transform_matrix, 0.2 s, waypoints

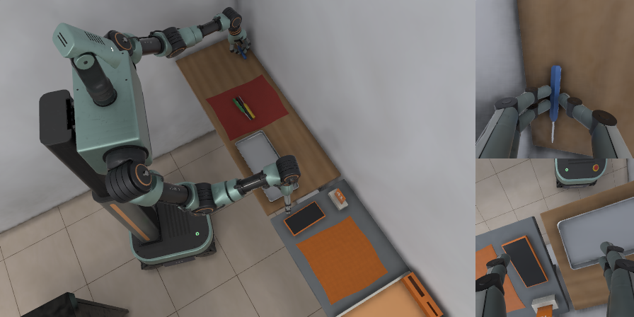R 544 -236 117, 0 0 -100, 0 100 0, 126, tips 0 -75 146, 12 74 147, -12 74 147. L 571 560 20, 18 4 -98, -96 -20 -18, 9, tips 0 13 145, 12 -13 146, -12 -13 146. Base. Camera 301 -688 1493, 7 42 -91, 97 -23 -3
right matrix: -1.000 0.000 -0.002 0.544 0.000 1.000 -0.002 -0.236 0.002 -0.002 -1.000 0.117; gripper: 0.126; thumb: 0.000 -0.075 0.146; index: 0.012 0.074 0.147; middle: -0.012 0.074 0.147
left matrix: 0.202 -0.963 0.178 0.571 -0.979 -0.199 0.038 0.560 -0.001 -0.182 -0.983 0.020; gripper: 0.009; thumb: 0.000 0.013 0.145; index: 0.012 -0.013 0.146; middle: -0.012 -0.013 0.146
base: 0.000 0.000 0.000

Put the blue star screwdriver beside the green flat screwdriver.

right matrix: -1.000 0.000 -0.002 0.545 0.000 1.000 -0.003 -0.236 0.002 -0.003 -1.000 0.117
left matrix: 0.203 -0.963 0.179 0.571 -0.979 -0.199 0.038 0.558 -0.001 -0.183 -0.983 0.038; gripper: 0.000; thumb: 0.000 0.008 0.144; index: 0.012 -0.009 0.145; middle: -0.012 -0.008 0.145
